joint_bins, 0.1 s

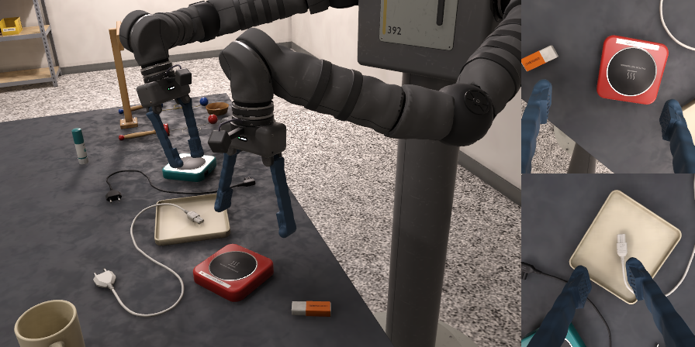R joints 72 46 -69 88 -123 107 -91, 576 -228 136, -3 29 -96, 99 12 0, 42. L joints 64 5 -47 68 97 -140 -76, 641 44 129, 9 1 -100, 12 -99 0, 124. Camera 1120 596 565, -60 -66 -44, -72 69 -6

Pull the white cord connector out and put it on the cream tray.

done
